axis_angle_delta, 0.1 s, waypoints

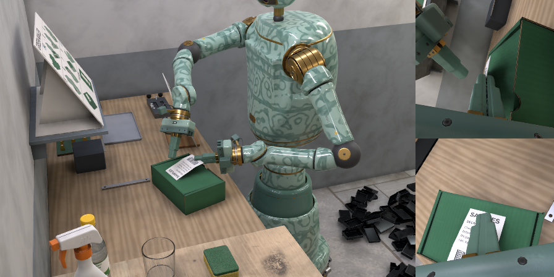R 521 212 139, 35 52 -78, 69 -70 -15, 0. L 431 210 105, 94 -32 -11, -13 -4 -99, 0. Base. Camera 783 1590 917, -24 -86 -46, -96 28 -2

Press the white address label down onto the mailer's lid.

right position: -0.4 1.8 -2.4; rotation: -0.41 0.62 -0.67 0.4
left position: 0.0 0.0 -1.3; rotation: 0.11 0.65 -0.75 0.1; gripper: 0.0
base: 0.0 -0.1 0.0
